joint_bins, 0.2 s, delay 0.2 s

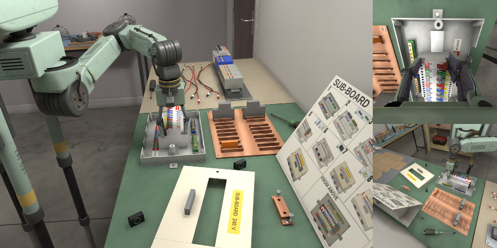R joints -75 105 75 137 -111 -89 -154, 539 16 76, 0 0 -100, -100 0 0, 62. Torso joints 616. Base. Camera 587 -812 527, -1 88 -47, 100 -3 -6

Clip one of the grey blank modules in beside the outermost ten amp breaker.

128 132 118 114 119 118 137 132 128 128 128 128
